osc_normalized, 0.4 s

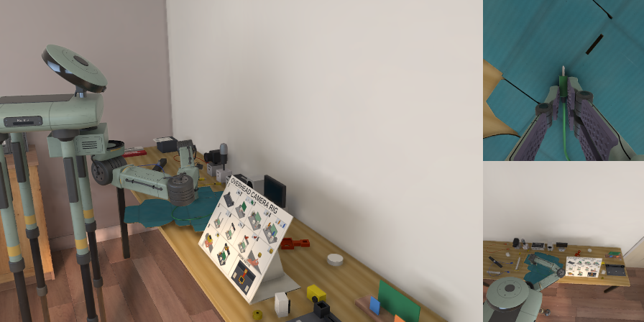R 573 125 26, 10 8 -99, 61 -79 0, 10. Base. Camera 363 -1717 796, 22 92 -31, 97 -24 0

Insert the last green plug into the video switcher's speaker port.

[-0.008, -0.047, 0.250, 0.066, -0.143, -0.053, 0.99, 0.000, 0.000, 0.000]
